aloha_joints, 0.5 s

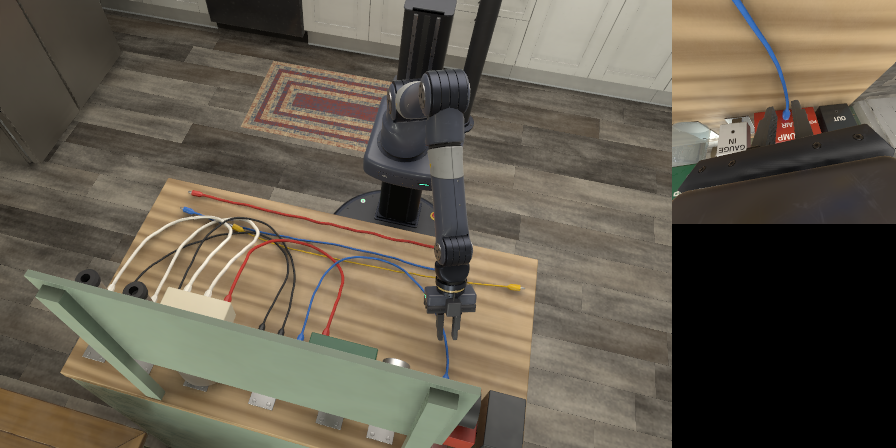R joints -21 48 76 -6 22 9, 656 219 74, 53 16 -84, -30 95 -1, 24. Torso joints 578. Base. Camera 1177 99 1288, -52 -15 -84, -26 97 -1
[-0.366, 0.845, 1.330, -0.113, 0.386, 0.154, 0.21, 0.578, 0.000, 0.000, 0.000]

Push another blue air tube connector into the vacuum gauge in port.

[-0.286, 0.737, 1.554, 0.710, 0.419, -1.091, 0.21, 0.578, 0.000, 0.000, 0.000]
